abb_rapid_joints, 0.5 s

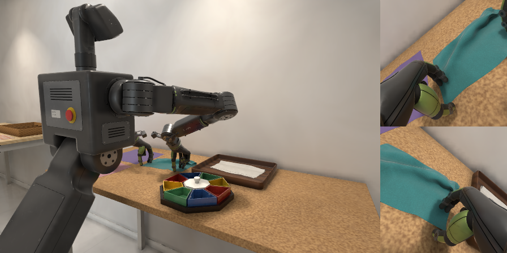R joints 86 29 -117 115 -148 68 -73, 450 -70 19, 1 5 -100, 100 2 1, 44, tips 15 17 125, 24 76 126, 6 76 126, -10 40 66, -21 39 59. L joints 27 37 -50 123 15 -84 58, 429 129 20, 1 -5 -100, -100 1 -1, 44, tips 15 -17 125, 24 -76 125, 6 -76 125, -10 -40 66, -21 -40 59. Torso joints 414. Base. Camera -447 -693 386, 84 52 -14, 53 -85 1
T_ROB_R: MoveAbsJ [85.7,29.5,-117.4,114.8,-148.2,68.0,-73.2], vmax, fine, tool0;
T_ROB_R: g_MoveTo 44.1;
T_ROB_R: Set_thumb [15.1,16.9,124.6];
T_ROB_R: Set_index [23.6,76.0,125.8];
T_ROB_R: Set_middle [6.3,76.1,125.6];
T_ROB_R: Set_ring [-10.0,39.8,66.0];
T_ROB_R: Set_little [-21.2,39.2,59.3];
T_ROB_L: MoveAbsJ [26.7,36.6,-49.5,122.6,15.2,-84.5,58.1], vmax, fine, tool0;
T_ROB_L: g_MoveTo 44.4;
T_ROB_L: Set_thumb [14.9,-16.8,124.7];
T_ROB_L: Set_index [23.6,-76.2,125.4];
T_ROB_L: Set_middle [6.3,-76.2,125.3];
T_ROB_L: Set_ring [-9.8,-40.1,66.0];
T_ROB_L: Set_little [-21.0,-39.6,59.2];
Set_torso [413.9];
Set_base [0.0,0.0,0.0];

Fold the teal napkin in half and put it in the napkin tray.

T_ROB_R: MoveAbsJ [85.2,29.4,-117.6,114.5,-148.8,67.9,-72.9], vmax, fine, tool0;
T_ROB_R: g_MoveTo 43.8;
T_ROB_R: Set_thumb [15.2,17.0,124.6];
T_ROB_R: Set_index [24.1,75.9,125.6];
T_ROB_R: Set_middle [6.3,76.0,125.6];
T_ROB_R: Set_ring [-10.1,40.0,65.1];
T_ROB_R: Set_little [-21.4,39.6,59.0];
T_ROB_L: MoveAbsJ [26.4,36.5,-49.7,122.0,14.8,-83.9,58.1], vmax, fine, tool0;
T_ROB_L: g_MoveTo 44.3;
T_ROB_L: Set_thumb [15.0,-16.9,124.7];
T_ROB_L: Set_index [23.6,-76.3,125.4];
T_ROB_L: Set_middle [6.2,-76.3,125.2];
T_ROB_L: Set_ring [-9.9,-40.1,66.0];
T_ROB_L: Set_little [-20.8,-39.6,59.4];
Set_base [0.1,-0.3,0.0];
